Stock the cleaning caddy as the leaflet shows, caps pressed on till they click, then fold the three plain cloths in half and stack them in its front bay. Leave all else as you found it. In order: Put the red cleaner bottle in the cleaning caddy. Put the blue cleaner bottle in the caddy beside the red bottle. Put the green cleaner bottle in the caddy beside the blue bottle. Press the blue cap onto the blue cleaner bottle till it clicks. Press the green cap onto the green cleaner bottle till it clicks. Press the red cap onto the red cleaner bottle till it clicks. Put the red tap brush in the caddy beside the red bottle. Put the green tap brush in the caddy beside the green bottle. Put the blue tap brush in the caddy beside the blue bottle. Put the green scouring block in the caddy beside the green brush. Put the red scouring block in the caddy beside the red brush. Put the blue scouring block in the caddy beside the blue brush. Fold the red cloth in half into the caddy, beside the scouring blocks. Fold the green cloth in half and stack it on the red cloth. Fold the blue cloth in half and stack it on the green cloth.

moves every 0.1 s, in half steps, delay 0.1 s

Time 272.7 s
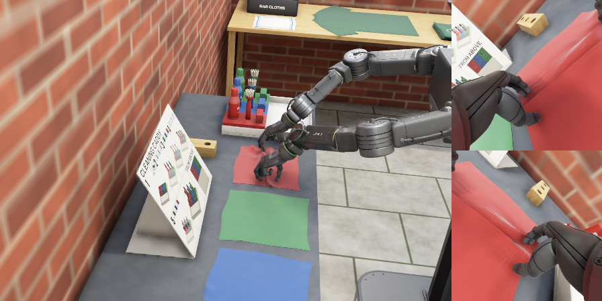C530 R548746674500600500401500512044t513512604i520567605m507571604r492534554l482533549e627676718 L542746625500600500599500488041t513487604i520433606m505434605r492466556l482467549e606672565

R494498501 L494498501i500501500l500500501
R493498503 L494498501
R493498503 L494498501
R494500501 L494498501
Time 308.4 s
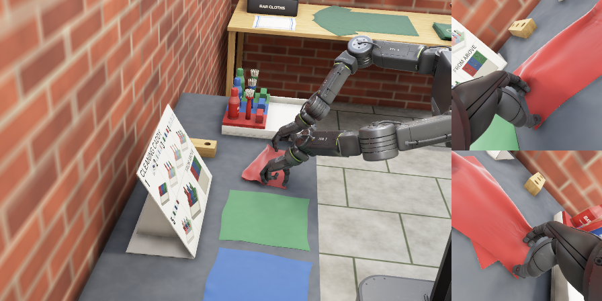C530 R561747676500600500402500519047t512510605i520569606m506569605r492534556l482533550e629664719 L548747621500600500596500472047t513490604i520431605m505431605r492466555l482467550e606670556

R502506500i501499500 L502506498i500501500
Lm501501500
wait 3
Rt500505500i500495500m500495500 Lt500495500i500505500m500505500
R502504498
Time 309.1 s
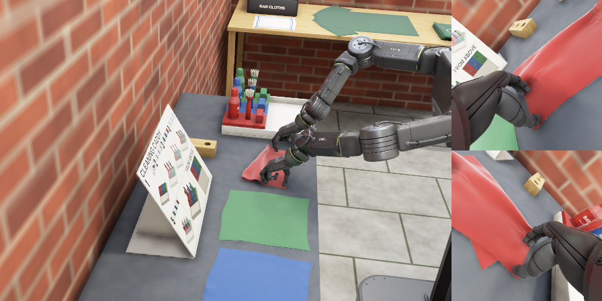C530 R561747676499600500402499520047t512509605i520569605m506568605r492534556l482533550e629664719 L548747621500600500596501473047t513490604i520431605m505431605r492466555l482467550e606670556

L502504498i500505500
Rt500505500i500495500m500495500 Lt500495500i500505500m500505500
Rm500495500 Li500505500
Rt500505500m500495500 Lt500499500i500505500m500505500
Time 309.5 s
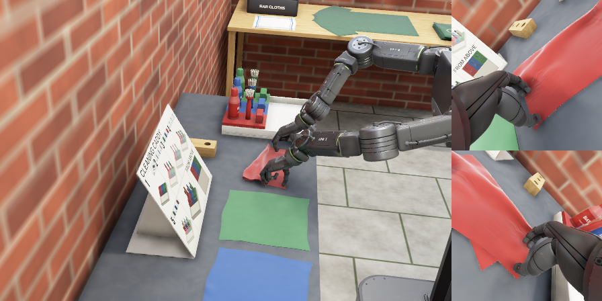C530 R561747676499600500402499520040t512514605i520568605m506564605r492534556l482533550e629664719 L548747621500600500596500473043t513489604i520434605m505433605r492466555l482467550e606670556

Rt500505500i500495500m500495500 Lt499500500i500505500m500505500
Rt500505500i500495500m500495500
Rt500505500m500495500 L504506499i500506500m500505500
Rt500506500i500495500m500495500 L504506499m500505500
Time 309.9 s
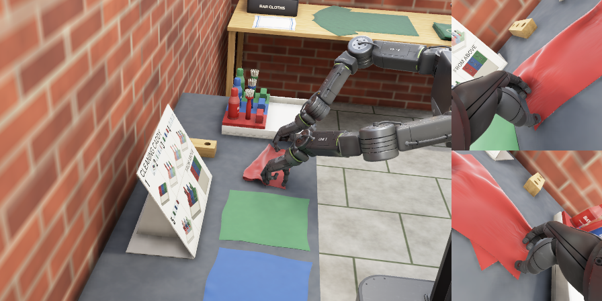C530 R561747676500600500402500520032t513519605i520566606m506559605r492534556l482533550e629664719 L548747621500600500596500473040t513489605i520435606m505438605r492466555l482467550e606670556

Rt500506500m500494500 Li500501500m500505500
Rt500506500i500494500m500494500 Lm500505500
Rt500506500m499494500 Lm500505500
Rt500507499i500494499m499493499 L504504499m500505500
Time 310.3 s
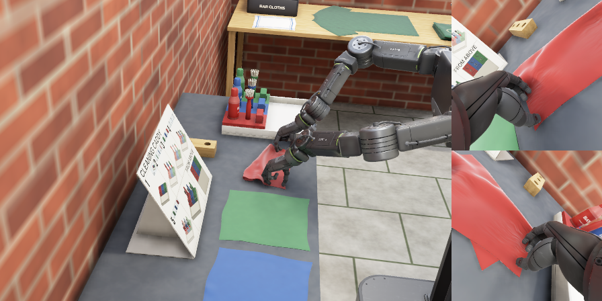C530 R561747676500600500402500520023t513524605i520565606m506554606r492534556l482533550e629664719 L548747621499600501596501473037t513489605i520435606m505444605r492466555l482467550e606670556

Rt500507499i500493499m500493499 Lm500505500
Rt500507499m500493499 L502506498m500505500
Ri500495500m500498499 Lm500505500
Rt501502499i500495500 Lm500506500
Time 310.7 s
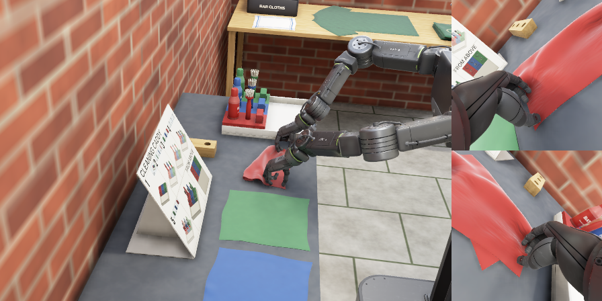C530 R561747676500600500402500520015t512528605i520560605m506550606r492534556l482533550e629664719 L548747621499600500596501473035t513489605i520434606m506448605r492466555l482467550e606670556

Ri500495500 L504506499t500494500i500503500m500503499
Ri500494500 Lt501481497i499509498m499508496r500500498l501500498
Ri500496500 L506504499t503471492i498515496m499513493
Rt501510497i499494499m499495498r500500499l500500499 Lt503469490i498518496m499514493r500500497
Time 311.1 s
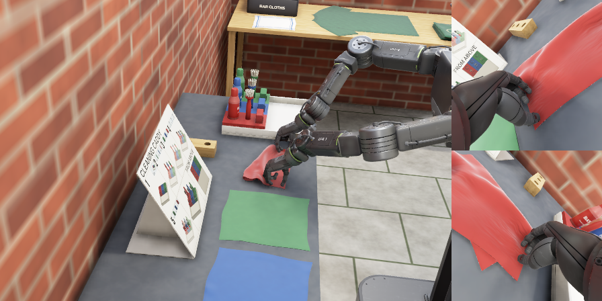C530 R561747676500600500402500520012t513530604i520558606m506550605r492534556l482533550e629664719 L547747621499600500596501472029t512485605i520436606m505452605r492466555l482467550e606670556

Rt502521491i498489496m499490495r500500497l501500498 L502504498t502478492i499515497m499510496l501500498
Rt503528486i498484494m499486492 L502502498i499510498m499507498r500500498
Rt503521489m500490494l501500498 L502502498i499508498m499507499r500500498l500500498
Rt501512493i499492497m500493497r500500498l501500498 Lt500493498i499509498m499507499r500500498l500500498
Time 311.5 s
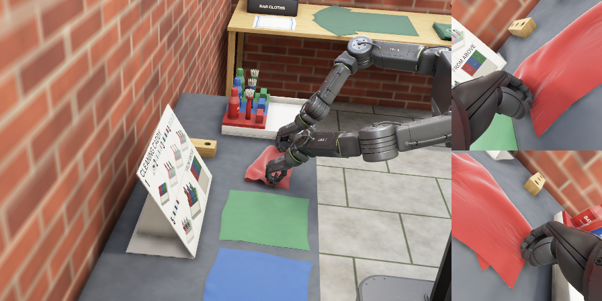C530 R561747676500600500402500520000t515544599i519551604m505543602r492534553l482533548e629664719 L548748621500600500596500473000t515459597i519451603m505464599r492466552l483467547e606670556

R502498498500500500500i499491497r500500498 L502498498t498512507i501498502m501495506r500500504l500500503
Rt500511494r500500498l500500498 Lt498510507i501493502m501495506
Ri498490497r500500498l500500498 Lt498507506
Ri498490497m499496499r500500498 Lt498501502
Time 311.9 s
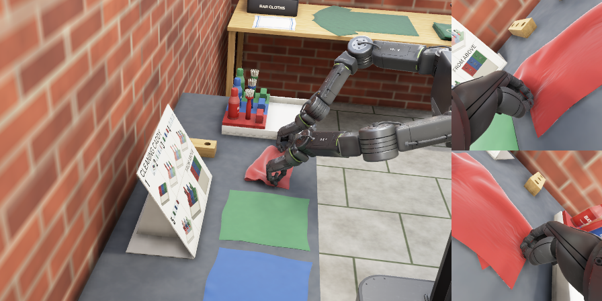C530 R561747676500600500402500520000t516546598i520551604m505538600r492533551l483533546e629664719 L548747621500600500596500473000t515463602i519451604m505465603r492466554l482467549e606670556

Rt500512493r500500498l500501498 Lt498499501
Rt497489506i500501501m500505505r500500505l500500505 Lt498498501
Rt498490506i500498501m501504505 Lt498497501
R502498500t499483505i500500501m501514504r500501505 L500500500t498504501i501506501m500484502
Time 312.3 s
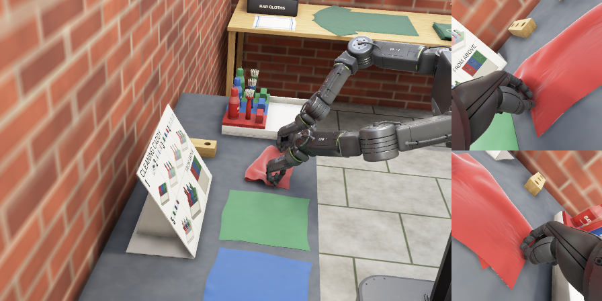C530 R561747676500600500402500520000t514547599i520551604m504537601r492533550l482533545e629664719 L548747621500600500596500473000t514463604i519446605m505464605r492466555l482467550e606670556

R500490500t498479503i500507501m501516502r500500501 L500492500t498516499i500501500m501482500
R502482500t499478502i501514500m500519502r500500501 L500484500t497524497i500494500m501480500
R502478500500502500500t499477500i500522499m500521501 L502480500t498530495i499484499m500482499
R506480499500504502500t500480500i500518499m500520500 L504480499t500522499i500481500m500481500
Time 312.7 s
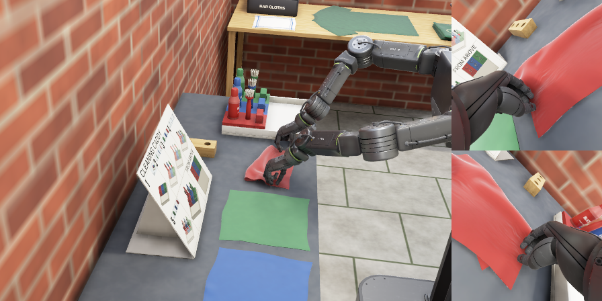C530 R561746676500600500402500520016t513526605i520556606m505553605r492533555l482533550e629664719 L547746621500600500596500473013t513473605i520447605m506448605r492466555l482467550e606670556

R509488498500506502500i500510500 L506486499500502502500i500486500m499484500
R509494498500506502500 L506494501t501504502
R507498497500506500500m500502500 Lm500496500
R507498497500508500500
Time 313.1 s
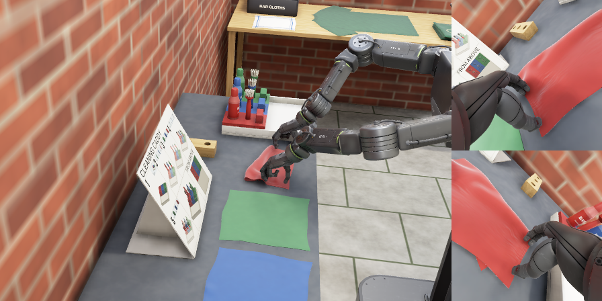C530 R562744676499600500402499522053t513507605i520573605m505572605r492533556l482533550e629663720 L548744621500600500596500472054t513495604i520428605m505428605r492466555l482467550e606668555

R507498497502508500500 L504498501
R509498498502508502500 L506498501502502502500
hold
R508500500500506502500
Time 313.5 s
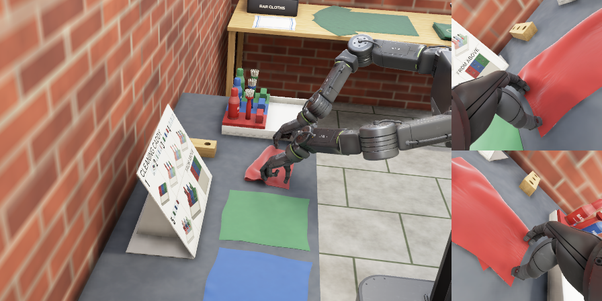C530 R562744676499600500403499526054t513506605i520573605m505573605r492533556l482533550e629663720 L548744621499600500596501472054t513494604i520427605m505427605r492466555l482467550e606668555

R506500499500506500500 L504500501
R506500499
hold
hold
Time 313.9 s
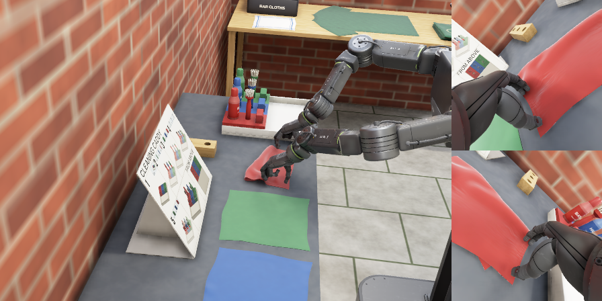C530 R563744676499600500404498529054t513506605i520573605m505573605r492533556l482533550e629663720 L548744621499600501596502471054t513494604i520427605m505427605r492466555l482467550e606669554

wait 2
R502504500 L502502498
R502508500 L502508498
R502510498 L502510498
R502508498 L502510500
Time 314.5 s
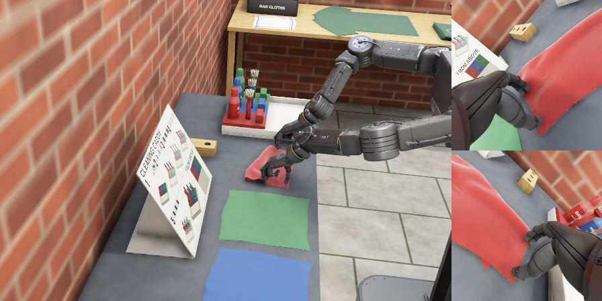C530 R563745676499600500404499529054t513506605i520573605m505573605r492533556l482533550e629664720 L548745621499600501596502471054t513494604i520427605m505427605r492466555l482467550e606669554

hold
hold
R502500500
hold
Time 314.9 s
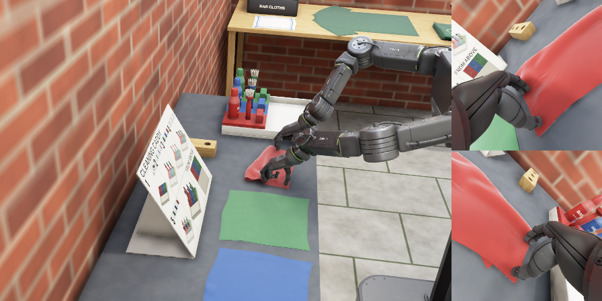C530 R563746675499600500404499529054t513506605i520573605m505573605r492533556l482533550e629664719 L548746622499600501596502471054t513494604i520427605m505427605r492466555l482467550e606670555

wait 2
R502500500 L502502498
R502504500 L502504498
R502506500 L502506498
R502506498 L502506500
R502506498 L502506500
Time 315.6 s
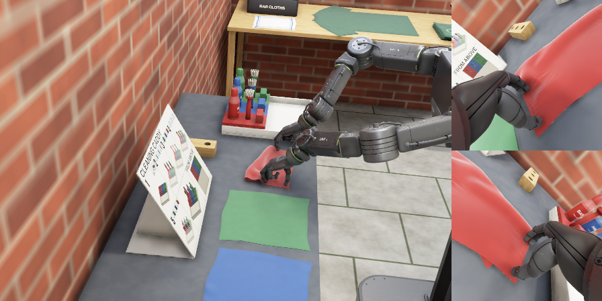C530 R563746676499600500404499529054t513506605i520573605m505573605r492533556l482533550e629665719 L548747621499600501596502471054t513494604i520427605m505427605r492466555l482467550e606670555

R502506498 L502506498
R502506500 L502508498
R502508500
L502506498
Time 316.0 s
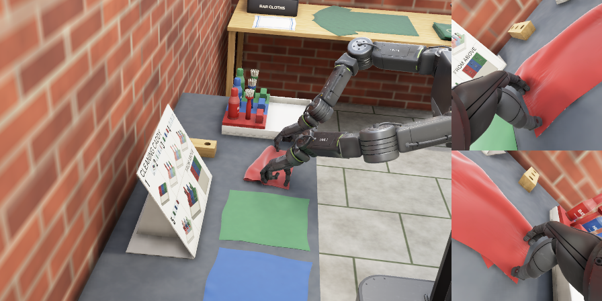C530 R563747676498600500404498529054t513506605i520573605m505573605r492533556l482533550e629666719 L548747621498600501596502471054t513494604i520427605m505427605r492466555l482467550e606671555

hold
Rt499500500
Ri500499500 Lt500500501
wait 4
R502506498t500503500i500496500m500497500 Lt500499500i500503500m500503500
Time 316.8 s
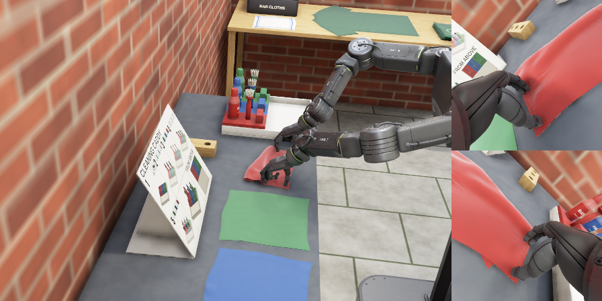C530 R563747676498600500404498529054t513506605i520573605m505572605r492533556l482533550e629666719 L548747621499600501596501471054t513494605i520427605m505427605r492466555l482467550e606671555

Rt500509500i500491500m500491500 L502506498t500493500i500509500m500509500
Rt500512500i500488500m500488500 Lt500490500i500512500m500512500
Ri500488500m500489500 Li500510500m500511500
R502504500t500507500i500495500m500495500 Lt500494500i500505500m500505500
Rt500497500i500494500m500497500 Lt500500499i500501500m500501500
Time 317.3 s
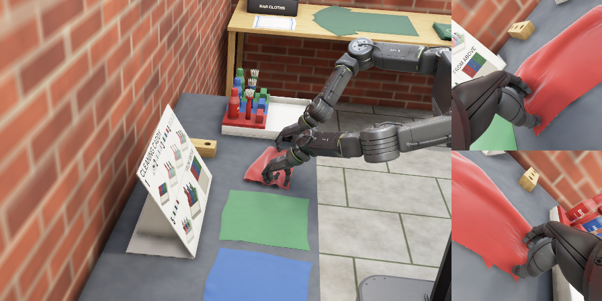C530 R563747675498600500404498529041t513510605i520566606m505562605r492533556l482533550e629666719 L549747622499600501596501471042t512492605i520438605m505437605r492466555l482467550e606671555

Rt500507499i499496499m500497499 L498506500t501490499i500505499m500504499r500500499l500500499
R502506500t501519496i499490498m500492497r500500498l500500498 Lt502478496i499510498m500509497r500500497l500500498
Rt502531492i498485496m500487495 Lt503467493i498515496m499514495
Rt503530491i498485496m499487495r500500497l501500498 Lt503467492i499513496m499512496l500500498
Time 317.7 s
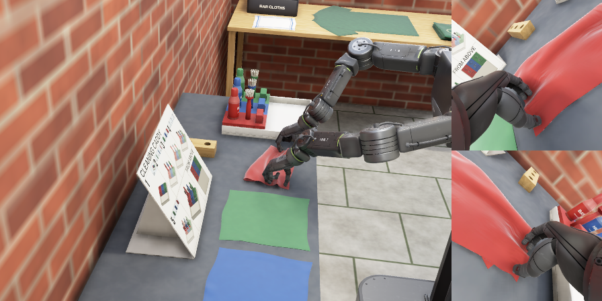C530 R563747676498600500404498529034t512513604i520561605m505558604r492533555l482533550e629666719 L549747622499600501596501471036t512491604i520443605m505442604r492466554l482467549e606671555

Ri499488497m499490497l501500498 Lt502478493i499511497m499510497r500500498l501500498
R502502498t500504500i500494500m500495501r500500498 Lt500497500i500505500m500505501r500500498
Rt500498503i500497501m500497502r500500498l500500498 L504500499t499502502i500503501m500501502r500500498l501500498
R504504499t499495503m500498502r500500498l500500498 L504504499t499504502i500503501r500500498l500500498
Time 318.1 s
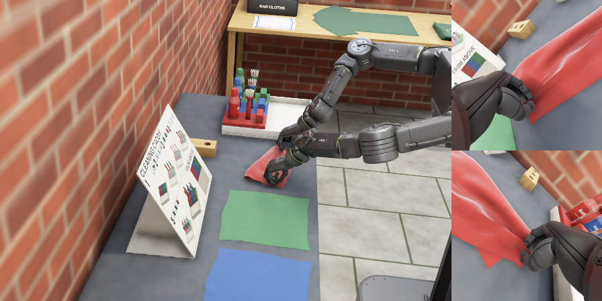C530 R563748676498600500404498529002t514535599i519551603m505548602r492533552l483533547e629666719 L548748622499600501596502471000t514466600i519453603m504454601r492466552l483467547e606671555

Rm500498501r500500498 Lt499504502m500500502r500500498
Rt499496502r500500498l500500498 Lt499504502i500502501
Rt499496502i501499501m500499501r500501499l500501499 Lt499504501r500499499l500499499
Rt499496502m500500501l500501500 Lt499504501r499499500l500499500
Rt499496501r499502501l500501501 L504508499r500499502l500500502
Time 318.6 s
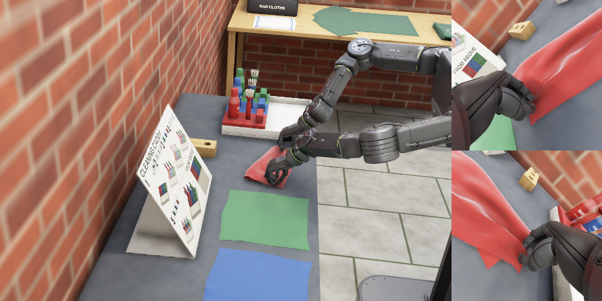C530 R563747676498600501404498529006t514530603i519550604m505547604r492533550l482533545e629666719 L548747622498600501596502471003t513470603i519455605m505454604r492466549l482467545e606671555

Ri500499500r499501502l500500502 Li501501500
Rm500500501r500500503l500500502 Lt500503501m501500501r500500503l500501503
Rl500499502
Rr500500502 Lr500501502
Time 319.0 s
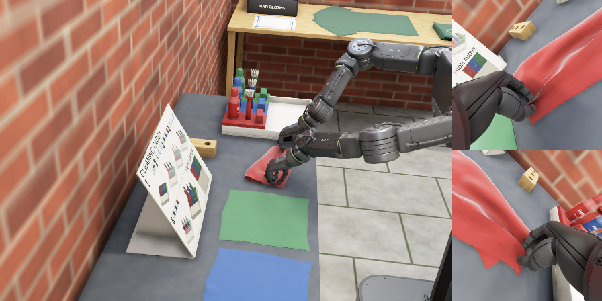C530 R563747676498600501404498529008t513527604i520549605m505546604r491534551l482534546e629666719 L548747621498600501596502471005t513472603i519455605m505454604r492465551l482467547e606671555

Rl500500502 Ll500500501
Rr500500501 Lr500500501
Rt500501500i500498500m500499500 Lt499500500i500502500m500501500r500500501
R504506499t501510497i499494498m500495498l501500499 L506506501t500491497i499506498m499505497r500499500
R504504499t502520492i498489496m500491495r500500498l500500498 Lt501481493i497511496m499510495r500500498l501500498
Rt503525488i498486494m499488493 Lt502475489i497514494m499512493
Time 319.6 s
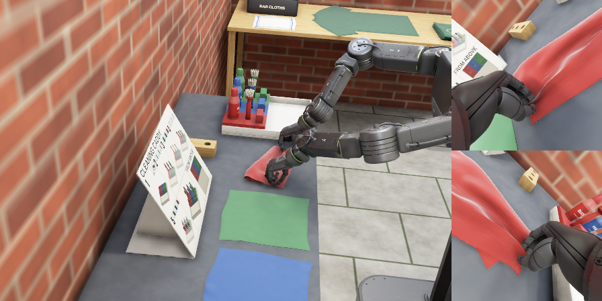C530 R563747676498600500404498529003t514530603i519548605m505544604r492534554l482533548e629666719 L548747621498600501596502471001t513470603i520456605m505457604r492466553l482467548e606671555

R504502499t502522490r500500498l500500498 L506504499r500500498
Rr500500498l501501498 Li498515493m499510494r500500498l500500498
Ri498487495m497489494r500500498 Li501516493m500510495r500500498
Rt501523489r500500498l500501498 Lt504478490i500517493r500500498l500500498
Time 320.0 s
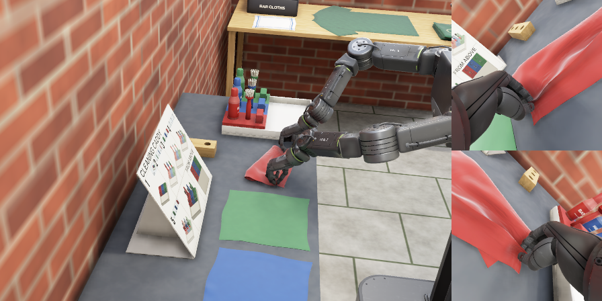C530 R563747676498600500404498529000t515532602i520546604m507543604r492534551l482534546e629666719 L548747622498600501596502471000t513467602i518456605m505459603r492466551l482467546e606671555

Rm497488494r500500498 Lt503477489m499511494r500500498l500499498
Ri496487495m499487493r500500498l500500498 L502504498i497516493m499511494r500499498
Rt502524489r500501498 Li497516493m500511494
Rt501525488m498487493l500501499 Ll500499499
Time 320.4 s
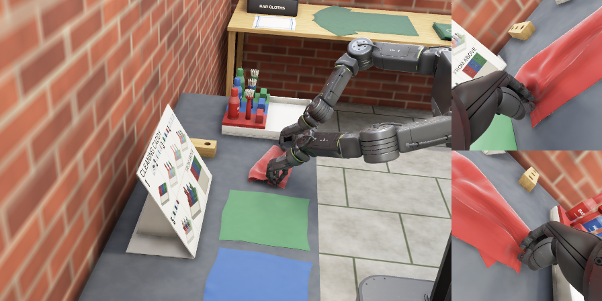C530 R563747676498600500404498529000t515531603i521545605m505543604r492534548l482534544e629666719 L548747622498600501596502471000t513468603i520457606m505460604r492465548l482466544e606671555

Ri496487494m499487493 Lt503476488m499512493r499499499
Rr499501499 Li496516492
Rm498487492
R502504498t502526487i495487494 Lr500499499
Rm498486492r500501500
hold
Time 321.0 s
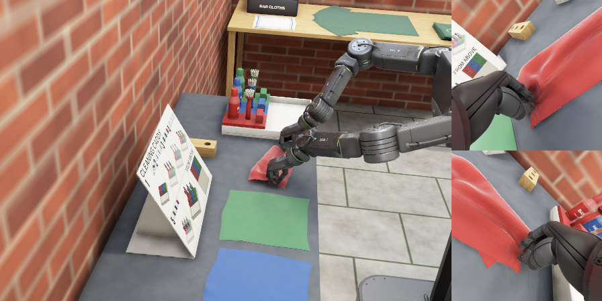C530 R563747676498600500404498529000t515531603i521544605m506542605r491536547l482536543e629666719 L548747622498600501596502471000t513468603i520458606m504460604r491464547l482465543e606671555

Ri497486494
hold
R502502502
R502498500t502527487i497486493 L502498498
R502490500 L502490498
R502484500 L502484498
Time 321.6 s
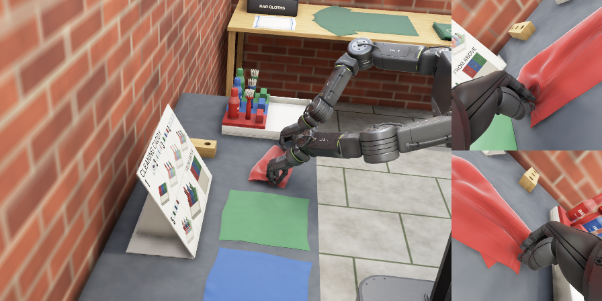C530 R563747675498600500404498529000t514531603i520544605m505541605r492536547l482536543e629666719 L548747622498600501596502471000t513468603i520458605m504460604r492464547l482465543e606671555

R502478500 L502478498
R504476501i496485493 L504474499
R504474499 L504474499500502500500
R502476498t502527487 L502476498
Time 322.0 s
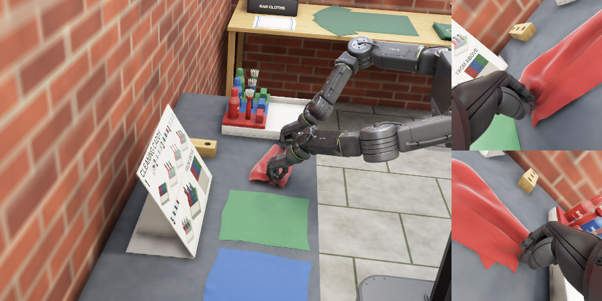C530 R563745676499600500404499529000t514531604i520545605m505541605r492536547l482536543e629664720 L548745621499600501596502471000t513468603i520458605m504461604r492464547l482465543e606669554

R500478498 L502478500
R500484498 L502484500
R502490500m498486492
hold
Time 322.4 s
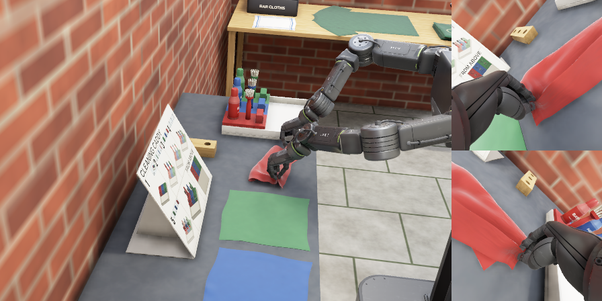C530 R563741675499600500404499529000t514531604i520545605m505541605r492536547l482536543e630663721 L548741621499600501595501470000t513468603i520458605m504461604r492464547l482465543e606668553

hold
Rt502528486
hold
Ri496484493
hold
Ri496484493
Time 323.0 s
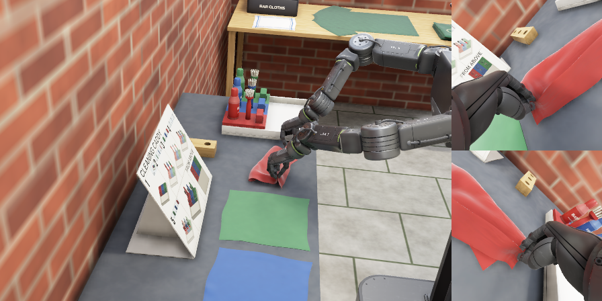C530 R563741676499600500404499529000t514531604i520545606m506541605r492536547l482536543e630662721 L548741622499600501595501470000t513468603i520458605m504461604r492464547l482465543e606667553

hold
hold
hold
Rm498486491
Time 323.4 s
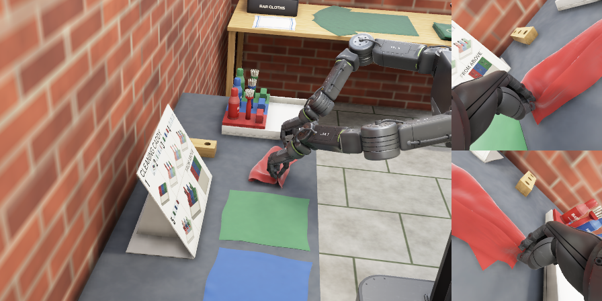C530 R563741676499600500404499529000t515531604i522544605m506541605r492536547l482536543e630662721 L548741622499600501595501470000t513468603i520458605m504461604r492464547l482465543e606667553

hold
hold
hold
hold
hold
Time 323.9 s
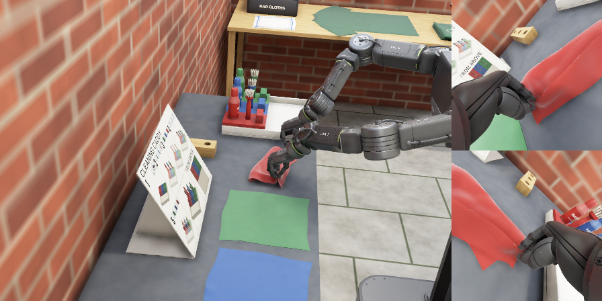C530 R563741676499600500404499529000t515531604i522543605m505541605r492536547l482536543e630662721 L548741622499600501595501470000t513468603i520458605m504461604r492464547l482465543e606667553

hold
hold
hold
hold
hold
hold
Rt502529486
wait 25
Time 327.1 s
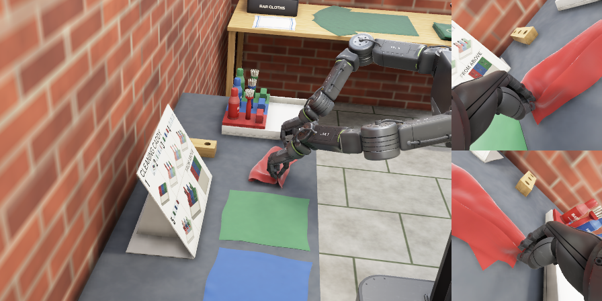C530 R563741676499600500404499529000t515531604i522543605m505541605r492536547l482536543e630662721 L548741622499600501595501470000t513468603i520458605m504461604r492464547l482465543e606667553

hold
hold
hold
hold
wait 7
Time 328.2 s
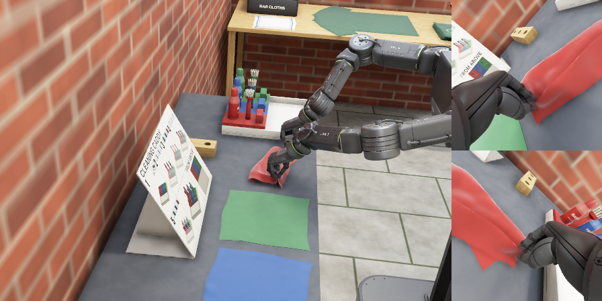C530 R563741676499600500404499529000t515531604i522543605m505541605r492536547l482536543e630662721 L548741622499600501595501470000t513468603i520458605m504461604r492464547l482465543e606667553

hold
hold
hold
hold
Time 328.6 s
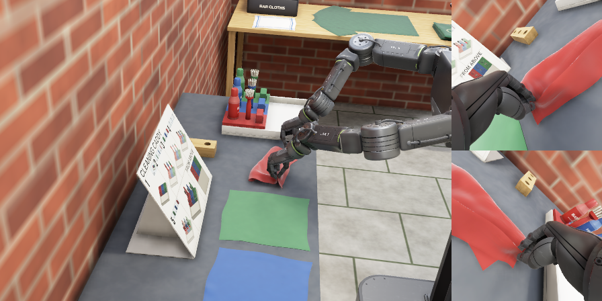C530 R563741676499600500404499529000t515531604i522543605m505541605r492536547l482536543e630662721 L548741622499600501595501470000t513468603i520458605m504461604r492464547l482465543e606667553

hold
hold
hold
hold
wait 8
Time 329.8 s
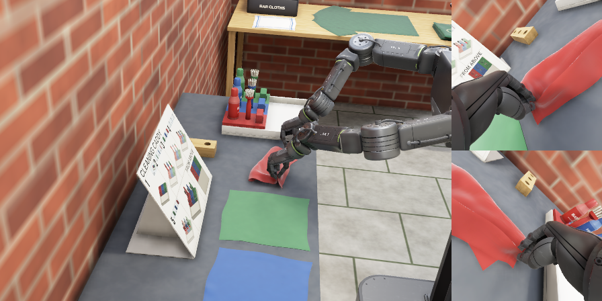C530 R563741676499600500404499529000t515531604i522543605m505541605r492536547l482536543e630662721 L548741622499600501595501470000t513468603i520458605m504461604r492464547l482465543e606667553

hold
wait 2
R500486498500498502500 L502486498500496502500
R497472497501496504500 L505470497501494504500
R494452499501492506500e503472507 L507450495501490506500
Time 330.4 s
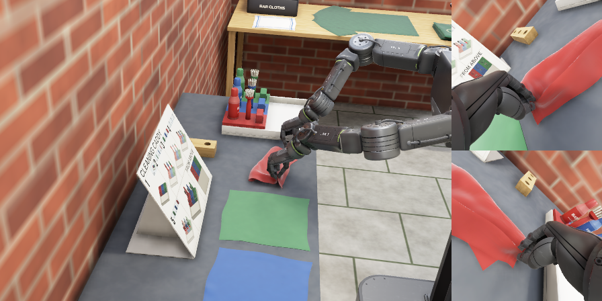C530 R563741676499600500404499529000t515531604i522543605m505541605r492536547l482536543e630662721 L548741621499600500596501471000t513468603i520458605m504461604r492464547l482465543e606667553

R490436498502488509500 L511436496501488506500e501468488
R490426498502486509500 L511428496502486509500e501464488
R491422496502486509500 L511422496502486509500e500460490
R493422496502486509500 L513422495502486509500
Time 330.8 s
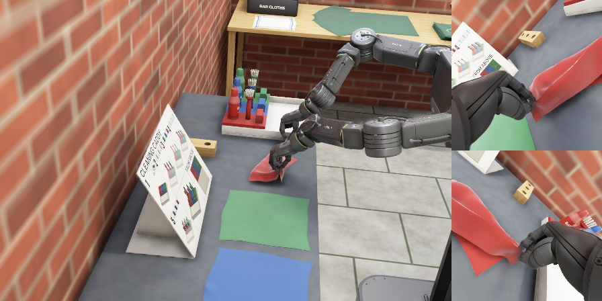C530 R561732675495600501403495524000t515531604i522543605m505541605r492536547l482536543e631657723 L549732621495600501597505476000t513468603i520458605m504461604r492464547l482465543e606663551

R495422495502486509500 L516422493500486508500
R501422494502486509500 L516422491500486508500
R508422491502488509500 L521422490500488508500
R512422490500492508500 L523424488502492509500
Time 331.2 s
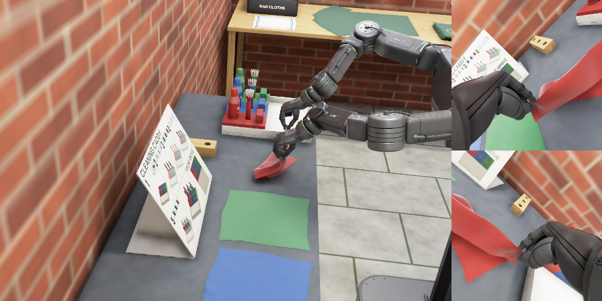C530 R560720675490599502402490516000t515531604i522543605m505541605r492536547l482536543e633651725 L551720620490599501598510484000t513468603i520458605m504461604r492464547l482465543e607657548

R517422487500494508500 L525424487502494509500e511460476
R521424486500498508500e515460507 L528426485500498508500
R523424487502498509500e513462505 L528426485500498508500
R526426485502500509500e513462505 L530426484500500508500
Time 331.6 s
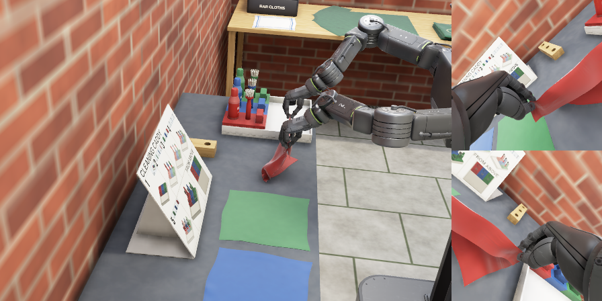C530 R562708673485599502402485513000t515531604i522543605m505541605r492536547l482536543e636646728 L554708618485599502598515488000t513468603i520458605m504461604r492464547l482465543e609652544

R530428484 L530426484500500508500
R532428482501500506500 L532428484501500506500
R532428482501500506500 L532428484501500506500e519460477
R532428482500500508500 L532428484501500506500e523446478
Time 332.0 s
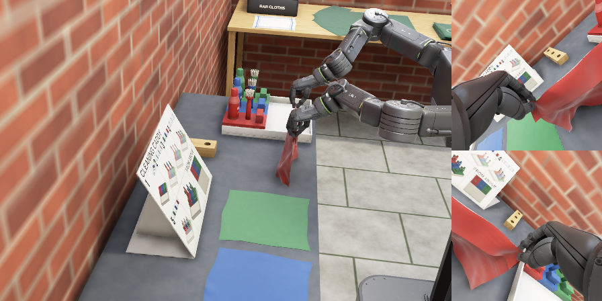C530 R566697671481598502403481512000t515531604i522543605m505541605r492536547l482536543e639640729 L559697616481598502597519488000t513468603i520458605m504461603r492464547l482465543e611646540

R532428484502500509500 L534430485500500508500e526436483
R532432484 L532432484501500506500e528436485
R530438486501500506500 L530438486501500506500e526446485
R523450488501500504500e511468496 L523450488e521458488
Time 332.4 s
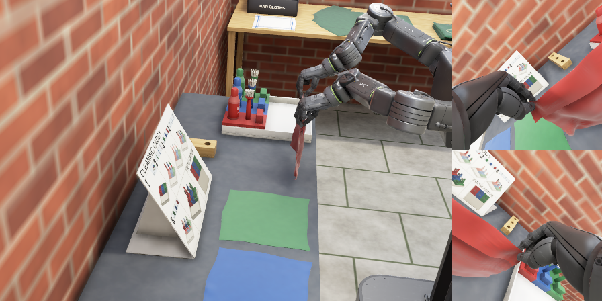C530 R570686668477597503404476512000t515531604i522543605m505541605r492536547l482536543e641635729 L563686614477597503596524488000t513468603i520458605m504461603r492464547l482465543e615637536

R518464492501500504500e509470494 L518462492499500504500e516468493
R511478494 L511478494e511480496
Le506488499
hold
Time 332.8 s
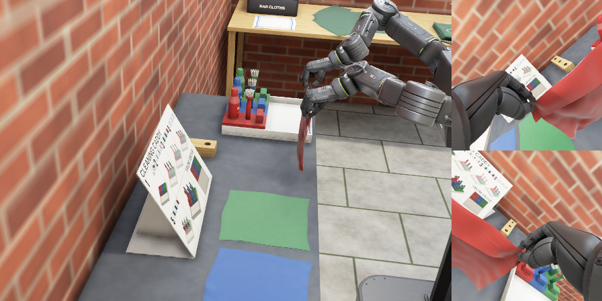C530 R573679667474597503404474512000t515531604i522543605m505541605r492536547l482536543e643631729 L566679612474597503596526488000t513468603i520458605m504461603r492464547l482465543e619631535

hold
hold
hold
hold
